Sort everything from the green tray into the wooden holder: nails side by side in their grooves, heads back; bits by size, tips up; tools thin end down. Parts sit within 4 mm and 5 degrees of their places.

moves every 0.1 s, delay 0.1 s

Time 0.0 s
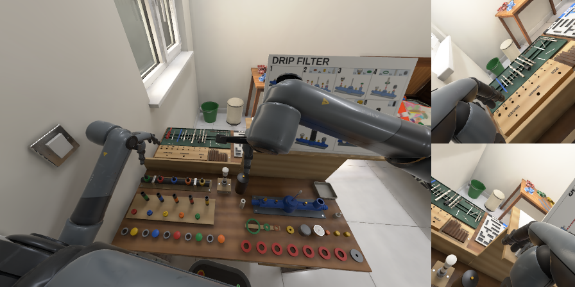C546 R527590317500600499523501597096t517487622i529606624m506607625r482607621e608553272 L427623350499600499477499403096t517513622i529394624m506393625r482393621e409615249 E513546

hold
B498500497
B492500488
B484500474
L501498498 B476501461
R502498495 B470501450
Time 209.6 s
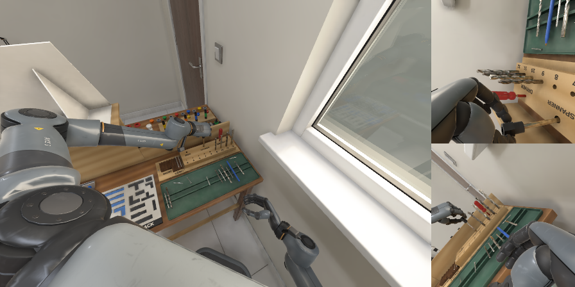C548 R533653296405518526529517594031t517523623i526570625m506570624r485570621e576615177 L485635382493574567401500489008t517472623i525439624m506456566r487459558e401557303 E520548

Lt500503500i500498500
Lt500505500i501494500m500500501r500500502
Li501493500m500500505r500500505
Lt500503500m500500506r500501506
Li500496500m500500506r500500506
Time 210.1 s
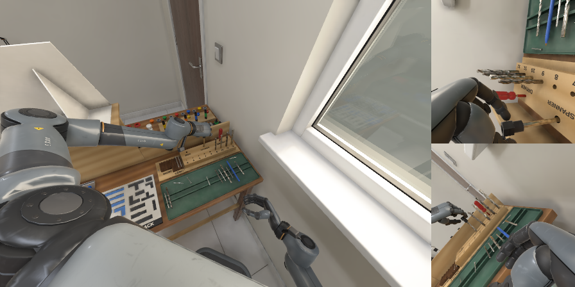C548 R533653296405518526529517594031t517523623i526570625m506570624r485570621e576615177 L485635382492574567401500489016t516477623i525432624m506456569r487460561e401557303 E520548

Lm500500504
L500497500
L500493500m500500502r500500501
L500489500r500500501
L500486500
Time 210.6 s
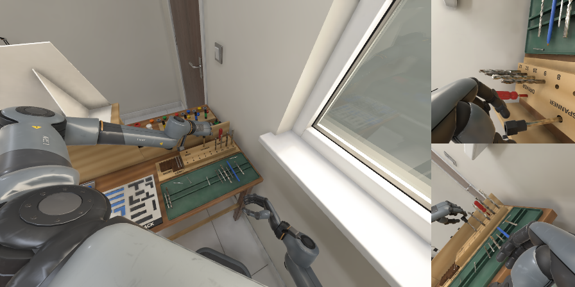C548 R533653296405518526529517594031t517523623i526570625m506570624r485570621e577615177 L485633382493574567401500489018t516477623i526430624m506456575r487460566e401555303 E520548

L497487500
L496489501500501500500t500498500i500501500
L493494502t501495500i500503500
L492497503500502500500
L493500502t500496500i500503500
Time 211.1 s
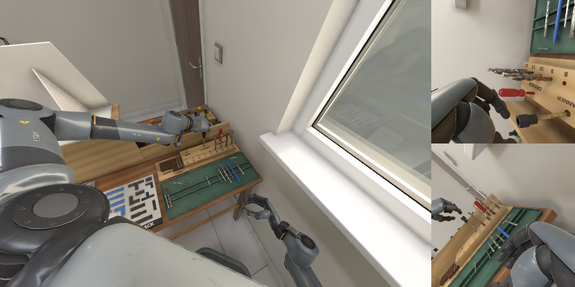C548 R533653296405517526529517594031t517523623i526570625m506570624r485570621e576615177 L482628383493574567400500490014t517475623i526431624m506456575r487460567e400550302 E520548

L494500502500501500500i500503500
hold
Li500499500
Lt501496499i500503499m500500498r500500499
Lt500501500i500500501m500501500r500500501
Lt500498500i500502500m500500499r500500499
Lt500495499i499505499m500500497r500500497
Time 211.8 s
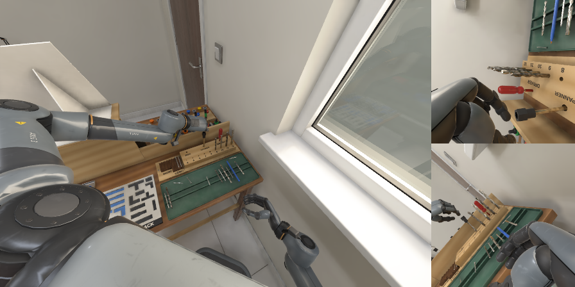C548 R533653296405518526529517594031t517523623i526570625m506570624r485570621e576615177 L480628383494574567400500492009t517471623i525435625m506457574r487460567e399550301 E520548

Lt500501500i500501500m500500501r500499500
L500501500t500498499i500503499m500500501r500499500
L499502499t500503501i500498501m500500502r500500502
L499502499t500502501
L499502499
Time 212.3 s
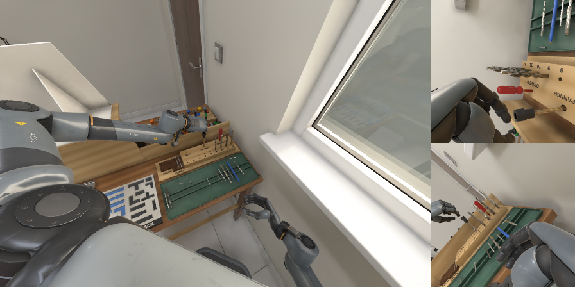C548 R533653296405518526529517594031t517523623i526570625m506570624r485570621e576615177 L480628383494574567400500492005t517469623i525438624m506456574r487459566e399550301 E520548

L499502500
L499502500
hold
L500502500
L500503500
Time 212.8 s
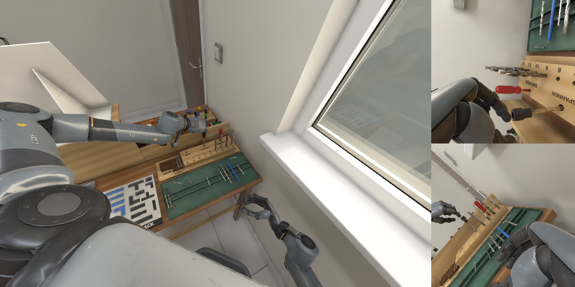C548 R533653296405518526529517594031t517523623i526570625m506570624r485570621e576615177 L480629383494574567400500492009t517472624i525436625m506456575r487460567e398551301 E520548

L500503500
L500502500
L500502499
L499501498
L499500497
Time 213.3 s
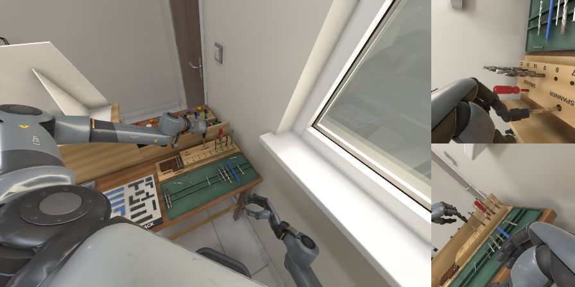C548 R533653296405518526529517594031t517523623i526570625m506570624r485570621e576615177 L480631383494574567400500492009t517472624i525436625m506456575r487460567e398553301 E520548

L498500496
L498500496
L498500495
L498500495
L497500495i500499500
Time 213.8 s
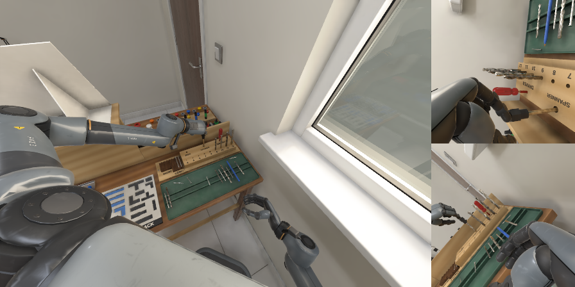C548 R533653296405518526529517594031t517523623i526570625m506570624r485570621e576615177 L479630381494574567400500492009t517472624i525436625m506456575r487460567e397552299 E520548

L498501495
L498500496
L498500497
hold
hold
